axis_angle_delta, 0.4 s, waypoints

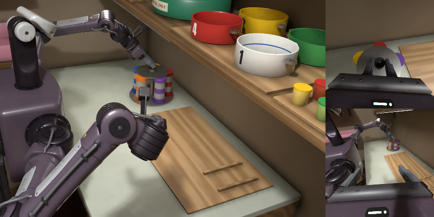R 253 -320 327, 21 91 -36, 98 -22 0, 110. L 624 343 162, 68 -20 -71, -29 -96 0, 31. Base. Camera -54 -1059 827, 41 77 -50, 90 -44 5

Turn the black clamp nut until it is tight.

right position: 0.1 -0.1 0.0; rotation: -0.22 -0.28 0.94 0.1
left position: 0.1 0.2 -0.2; rotation: 0.00 0.00 -1.00 29.6; gripper: 2.8
base: 0.0 0.0 0.0
